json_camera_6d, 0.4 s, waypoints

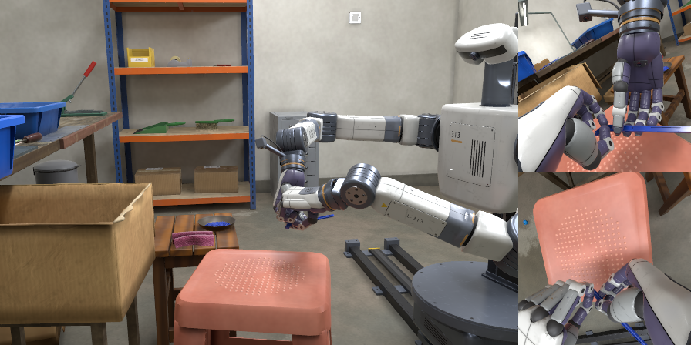R 93 112 1119, 36 58 -73, -48 79 39, 0, tips 15 42 124, 19 57 127, 4 53 125, -12 48 121, -28 51 109. L 71 122 1104, -28 78 56, 82 50 -29, 0, tips 18 -39 105, 20 -53 107, 7 -43 70, -10 -40 62, -21 -40 56. Camera 898, -1 -98 -20
{"right": {"position": [0.093, 0.112, 1.119], "rotation": [-0.803, -0.211, -0.558, -0.477, 0.788, 0.389], "gripper": 0.000, "thumb": [0.015, 0.042, 0.124], "index": [0.019, 0.057, 0.127], "middle": [0.004, 0.053, 0.125], "ring": [-0.012, 0.048, 0.121], "little": [-0.028, 0.051, 0.109]}, "left": {"position": [0.071, 0.122, 1.104], "rotation": [0.506, -0.375, 0.777, 0.817, 0.496, -0.293], "gripper": 0.000, "thumb": [0.018, -0.039, 0.105], "index": [0.020, -0.053, 0.107], "middle": [0.007, -0.043, 0.070], "ring": [-0.010, -0.040, 0.062], "little": [-0.021, -0.040, 0.056]}}

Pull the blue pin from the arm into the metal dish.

{"right": {"position": [0.093, 0.111, 1.119], "rotation": [-0.802, -0.212, -0.558, -0.478, 0.788, 0.388], "gripper": 0.000, "thumb": [0.013, 0.070, 0.110], "index": [0.019, 0.032, 0.115], "middle": [0.004, 0.048, 0.122], "ring": [-0.012, 0.046, 0.120], "little": [-0.028, 0.051, 0.109]}, "left": {"position": [0.071, 0.121, 1.104], "rotation": [0.500, -0.368, 0.784, 0.819, 0.497, -0.289], "gripper": 0.000, "thumb": [0.018, -0.042, 0.104], "index": [0.020, -0.049, 0.106], "middle": [0.007, -0.043, 0.070], "ring": [-0.010, -0.040, 0.063], "little": [-0.021, -0.040, 0.056]}}
